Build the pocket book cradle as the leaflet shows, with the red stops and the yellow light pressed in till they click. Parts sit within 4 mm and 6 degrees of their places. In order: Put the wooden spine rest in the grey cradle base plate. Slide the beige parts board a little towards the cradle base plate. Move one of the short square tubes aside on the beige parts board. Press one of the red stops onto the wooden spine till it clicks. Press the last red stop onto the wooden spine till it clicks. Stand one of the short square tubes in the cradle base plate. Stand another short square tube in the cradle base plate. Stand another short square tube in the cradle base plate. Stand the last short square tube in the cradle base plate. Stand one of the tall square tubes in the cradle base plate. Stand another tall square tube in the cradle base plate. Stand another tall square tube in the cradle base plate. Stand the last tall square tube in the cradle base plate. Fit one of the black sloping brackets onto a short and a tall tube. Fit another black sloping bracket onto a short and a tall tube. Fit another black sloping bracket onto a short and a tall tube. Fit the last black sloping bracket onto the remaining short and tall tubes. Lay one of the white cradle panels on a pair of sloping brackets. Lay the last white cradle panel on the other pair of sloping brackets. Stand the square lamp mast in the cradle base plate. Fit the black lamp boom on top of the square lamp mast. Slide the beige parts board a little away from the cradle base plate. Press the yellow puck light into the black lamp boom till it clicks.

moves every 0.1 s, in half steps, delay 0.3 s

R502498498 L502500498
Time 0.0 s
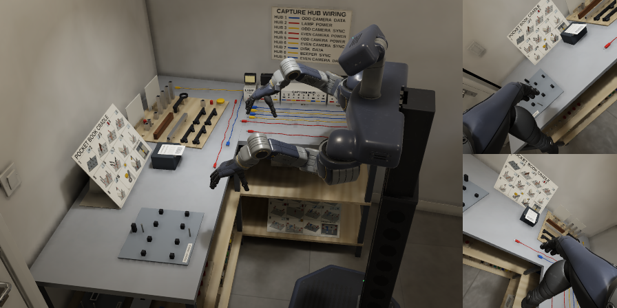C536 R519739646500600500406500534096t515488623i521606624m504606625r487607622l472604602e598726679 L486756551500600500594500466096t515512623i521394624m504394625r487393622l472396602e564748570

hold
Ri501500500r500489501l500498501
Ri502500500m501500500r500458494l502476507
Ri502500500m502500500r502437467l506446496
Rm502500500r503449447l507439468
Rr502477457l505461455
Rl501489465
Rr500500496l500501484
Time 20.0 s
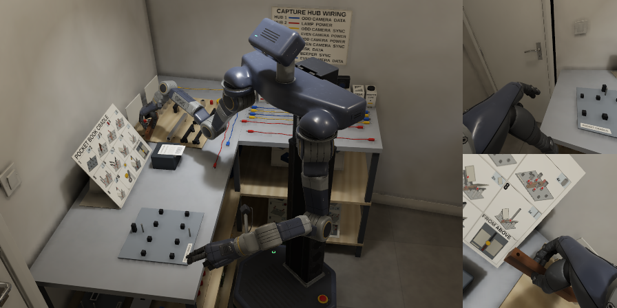C536 R385786702498600502400498504015t515532624i524562625m507562625r490542556l478541551e467763659 L466770483455580538586528543096t515512623i523394624m506394625r490460566l479461560e559778518

R532464402500474500500
R532466402500474500500e515514483
R532468402500474500500
R532470402500474500500
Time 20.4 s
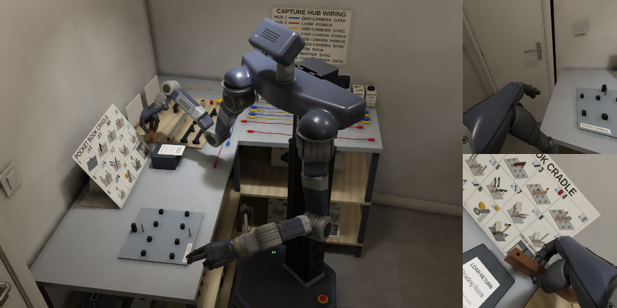C536 R390779684497600502401497487015t515532624i524562625m507562625r490542556l478541551e471769652 L466770483455580538586528543096t515512623i523394624m506394625r490460566l479461560e559778518

R532474400500474500500
R534478400500474500500
R534482400500474500500
R534486400500474500500
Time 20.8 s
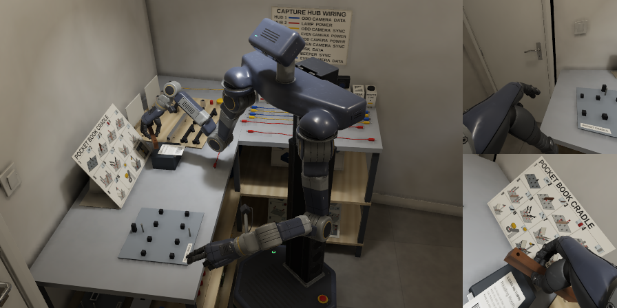C536 R397772660496600502406497466015t515532624i524562625m507562625r490542556l478541551e474772648 L466770483455580538586528543096t515512623i523394624m506394625r490460566l479461560e559778518

R533490398500474500500t502514496i498492497m499491496r499501499l500501500
R534494400500474500500
R532498400500474500500
R532502400500474500500e511506484
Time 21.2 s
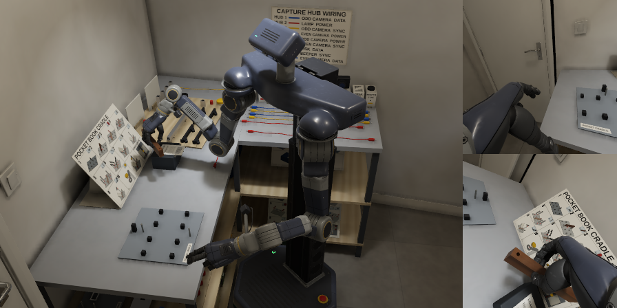C536 R403768638495600502414497449015t515532624i524562625m507562625r490542556l478541551e475774642 L466770483455580538586528543096t515512623i523394624m506394625r490460566l479461560e559778518

R534506400500474502500e511506484
R534510402500472502500
R532512400498474500500
R532516402498474500500
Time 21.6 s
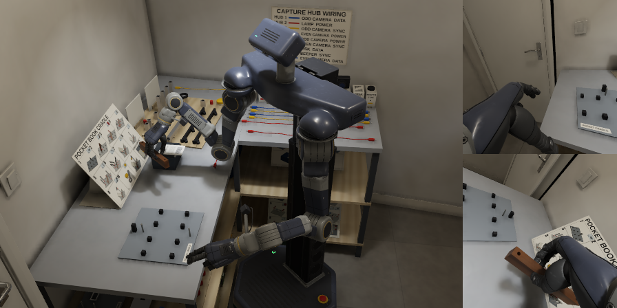C536 R410768616495600502426497433015t516531624i523562625m506561625r490543556l478542551e477776637 L466770483455580538586528543096t515512623i523394624m506394625r490460566l479461560e559778518

R532520402500474502500
R532522402500474502500
R532522404500474502500
R532522404500474502500
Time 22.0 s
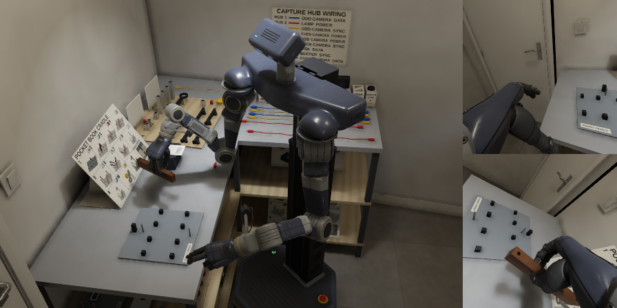C536 R416771594494600501441497419015t516531624i523562625m506561625r490543556l478542551e479777633 L466770483455580538586528543096t515512623i523394624m506394625r490460566l479461560e559778518

R532522404500476502500
R530524404500476502500
R530524404498474500500e468490492
R529522409498476500500
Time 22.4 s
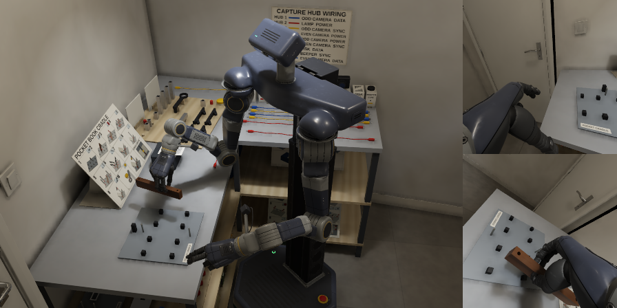C536 R423776572493600501458498409015t516531624i523562625m506561625r490543556l478542551e479778630 L466770482455580538586528543096t515512623i523394624m506394625r490460566l479461560e559778518

R525526420498480502500t500516495m499493497
R517536450498486502500
R508542480
R504528497
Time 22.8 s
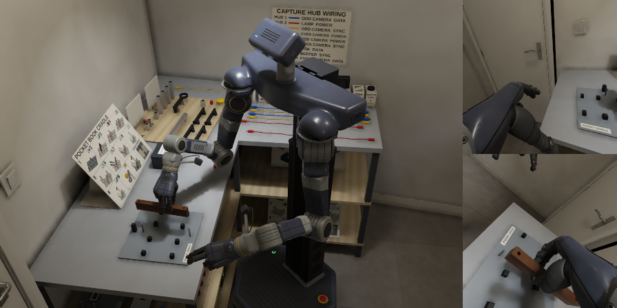C536 R429781551493600500475498403015t516531624i523562625m506561625r490543556l478542551e472776627 L466770482455580538586528543096t515512623i523394624m506394625r490460566l479461560e559778518

R500508502500500500500
hold
hold
hold
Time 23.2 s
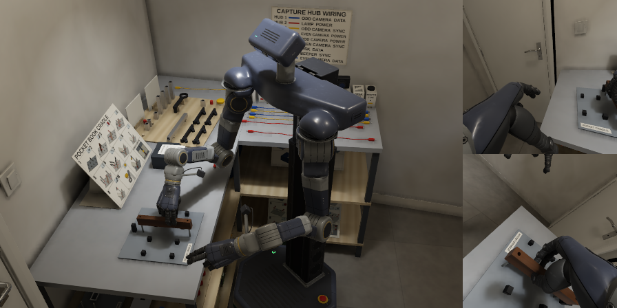C536 R431789544492600499482498402015t515531624i523562625m506561625r490543556l478542551e474777626 L466770482455580539586528543096t515512623i523394624m506394625r490460566l479461560e559778518

hold
R501498504
hold
hold
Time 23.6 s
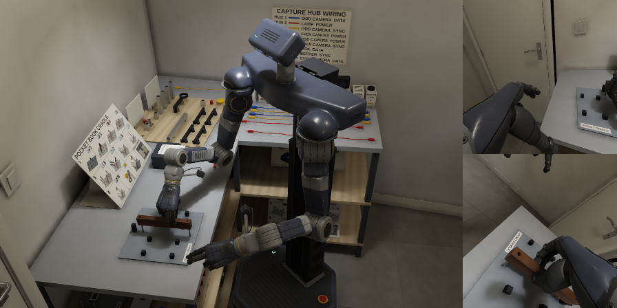C536 R431789544492600499482498402015t515531624i523562625m506561625r490543556l478542551e473776626 L466770482455580539586528543096t515512623i523394624m506394625r490460566l479461560e559778518

R500498502
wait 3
R502500502500498502500
R502500502501498504500
R502500502501498504500
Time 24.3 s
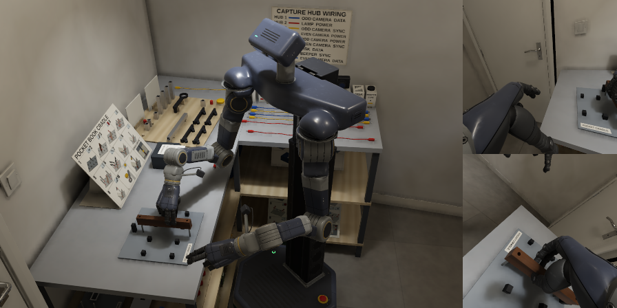C536 R431789544492600499482498402015t515531624i523562625m506561625r490543556l478542551e474776626 L466770482455580539586528543096t515512623i523394624m506394625r490460566l479461560e559778518

R502500502501498504500
R502500502
R502500502500498502500
R503500504501496504500
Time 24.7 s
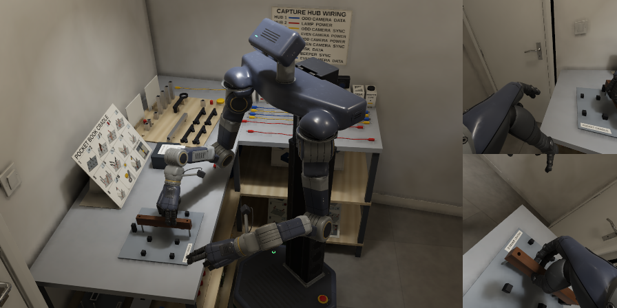C536 R431790544490600500483498401015t515531624i523562625m506561625r490543556l478542551e474777626 L466770482455580539586528543096t515512623i523394624m506394625r490460566l479461560e559778518

R503504504
R502506502
R502508502
R502508502
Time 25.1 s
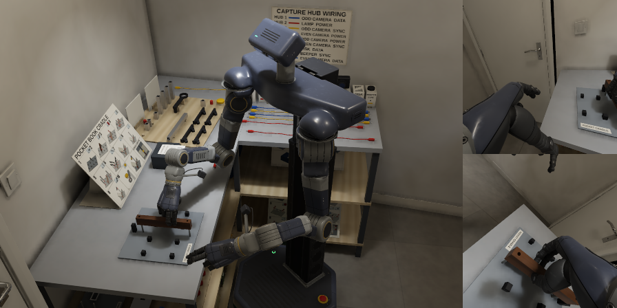C536 R431790544488599500485498401015t515531624i523562625m506561625r490543556l478542551e475777626 L466770482455580539586528543096t515512623i523394624m506394625r490460566l479461560e559778518

R500510502
R500510500
R500510502
R500508502
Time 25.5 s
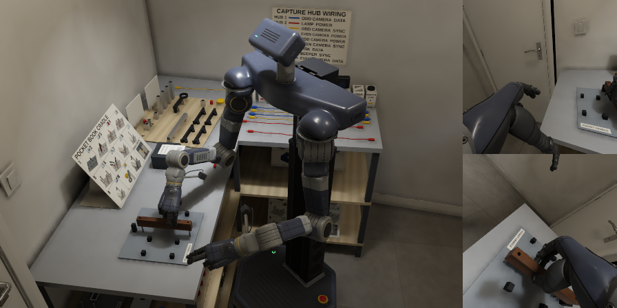C536 R431792544488599500485498401015t515531624i523562625m506561625r490543556l478542551e476777626 L466770482455580539586528543096t515512623i523394624m506394625r490460566l479461560e559778518

R500508502
R500508502t500515495i500493498
R500510502
R502510502
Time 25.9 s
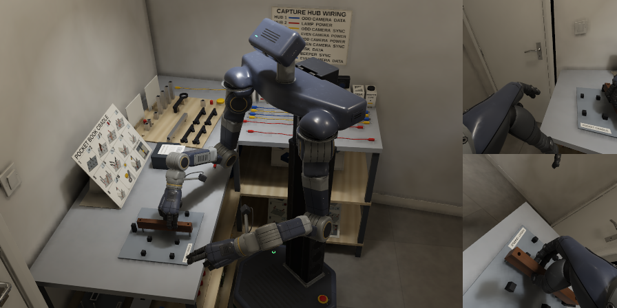C536 R431794544488599500485498401015t515531624i523562625m506561625r490543556l478542551e478778626 L466770482455580539586528543096t515512623i523394624m506394625r490460566l479461560e559778518

R500510502
R500508502
R502508502
R502510502
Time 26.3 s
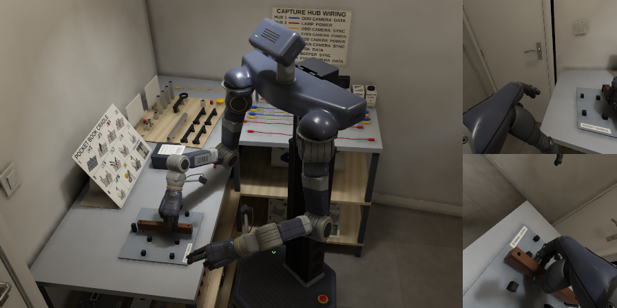C536 R431797544488599500485498401015t515531624i524562625m506561625r490543556l478542551e479778626 L466770482455580539586528543096t515512623i523394624m506394625r490460566l479461560e559778518

R500510502
R500508502
R500508502
R500508502
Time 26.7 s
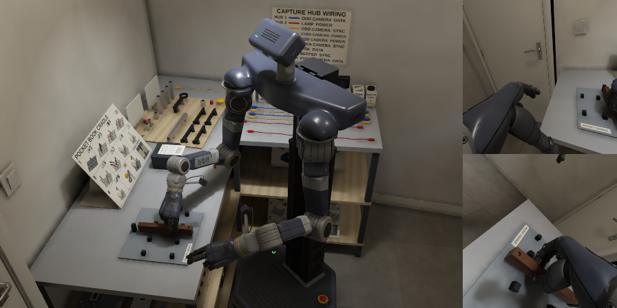C536 R431799544488599500485498401015t515531624i524562625m506561625r490543556l478542551e481778626 L466770482455580539586528543096t515512623i523394624m506394625r490460566l479461560e559778518

R500510502
R500510502
R500506502
R502504502
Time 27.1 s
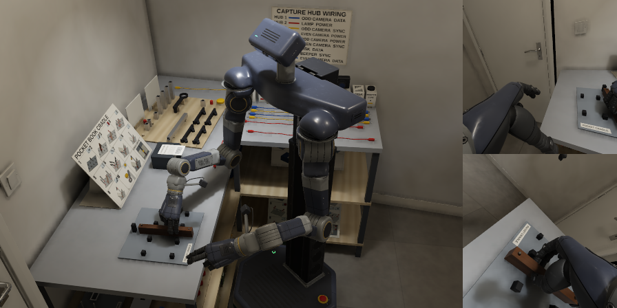C536 R431801544488599500485498401015t515531624i524562625m506561625r490543556l478542551e482779626 L466770482455580539586528543096t515512623i523394624m506394625r490460566l479461560e559778518

hold
hold
R500498502
hold
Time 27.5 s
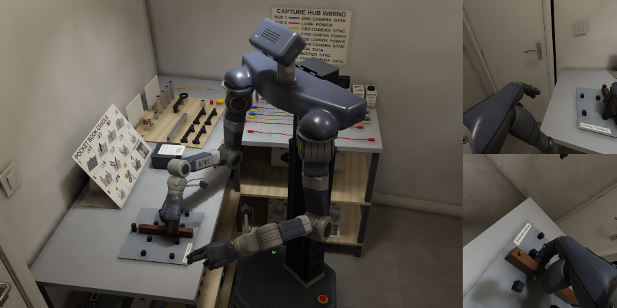C536 R431802544488599500485498401015t515532624i524562625m506561625r490543556l478542551e483779626 L466770482455580539586528543096t515512623i523394624m506394625r490460566l479461560e559778518

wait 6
Rt500511497i499495499m500495498
Rt500503499i500499499m500498499
Rt500499500i500501500m500501500
Rt500498500i500502500m500502500
Rt500497500i500503500m500503500
Rt500496500i500505500m500505500r500500501
Rt500495500i500505500m500505500r500499502l500500503
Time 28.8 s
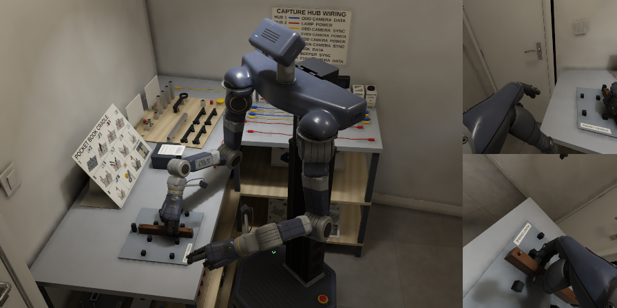C536 R431802544488599500485498401018t515530624i524563625m506563625r490543556l478542551e483779626 L466770482455580539586528543096t515512623i523394624m506394625r490460566l479461560e559778518

Rm500504500r500498506l501498505
Rr500499504l500499503
Rr501497504l501498505
R502494502r501498504
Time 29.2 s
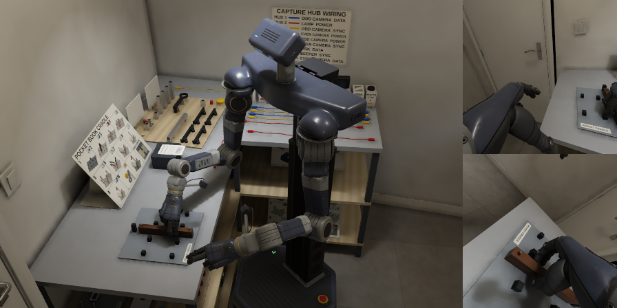C536 R431802544488599500485498401028t515525624i524568625m506568625r490542557l478542553e483779626 L466770482455580539586528543096t515512623i523394624m506394625r490460566l479461560e559778518

R502474502
R499454506498502502500t500494500i499506500m501506500r500500502l500500502
R497444527500508502500t500486500i499514500m501514500r499501501l500500501
R496446552502514502500t500481500i500519500m500519500r499501501
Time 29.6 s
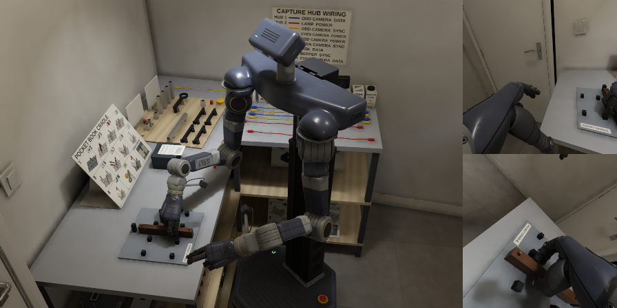C536 R431801544488599500485498401030t515524624i524569625m506569625r491539564l479539558e483779626 L466770482455580539586528543096t515512623i523394624m506394625r490460566l479461560e559778518

R492460577504522501500i500514500m500514500r500501501
R492476595506528501500
R492484604508530500500
R490484606508532500500
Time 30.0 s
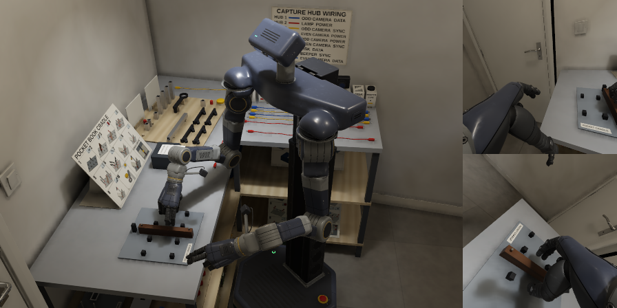C536 R430790552486599502478499403061t515509624i524585625m506585625r490540565l478539559e482779627 L466770482455580539586528543096t515512623i523394624m506394625r490460566l479461560e559778518

R488484606509532502500
R488484604509532502500
R488482604508530500500
R488482606508530500500
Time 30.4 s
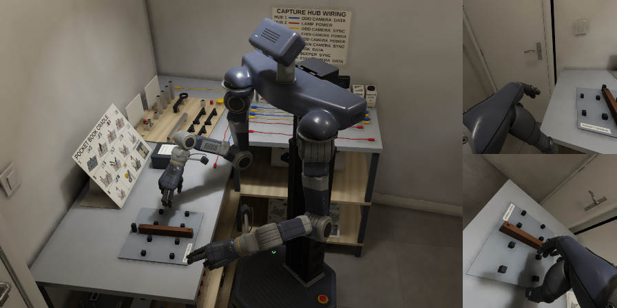C536 R428786574487599509456503410070t515504624i524589625m506589625r490540566l478539559e494780626 L466770482455580539586528543096t515512623i523394624m506394625r490460566l479461560e559778518

R488484606507532503500
R490484606507532503500
R490482604508532500500
R488482604509530502500
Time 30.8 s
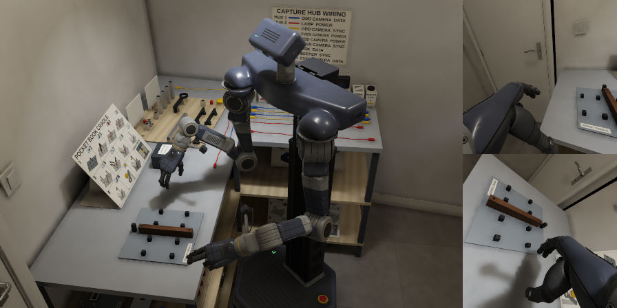C536 R425782597489598517436506423070t515504624i524589625m506589625r490540566l478539559e500780624 L466770482455580539586528543096t515512623i523394624m506394625r490460566l479461560e559778518

R488482604509530502500
R488482604508532500500
R488482604506532501500
R488484604507530503500
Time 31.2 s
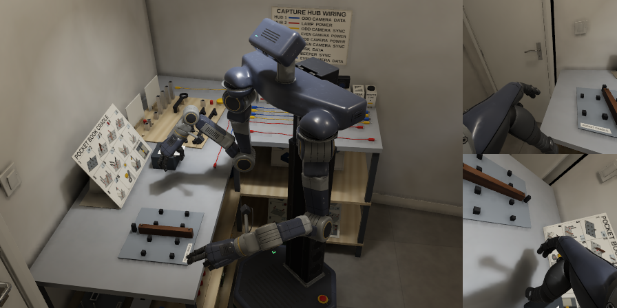C536 R423778620492597524420508441070t515504624i524589625m506589625r490540566l478539559e499780623 L466770482455580539586528543096t515512623i523394624m506394625r490460566l479461560e559778518

R488482604509530502500e470496532
R490482604509532502500
R490482604507532503500
R488482604507530503500
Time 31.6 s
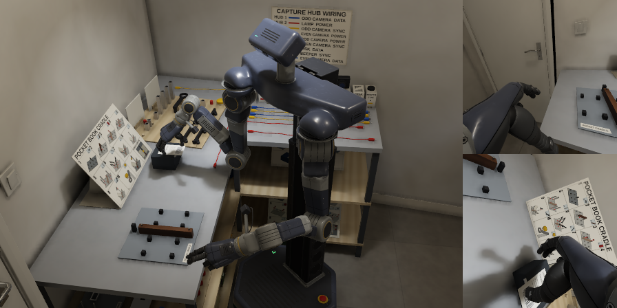C536 R421775643498595530408510462070t515504624i524589625m506589625r490540566l478539559e493780626 L466770483455580539586528543096t515512623i523394624m506394625r490460566l479461560e559778518

R488482604509530502500
R489482602509530502500
R490482604507532503500
R490482604507532503500
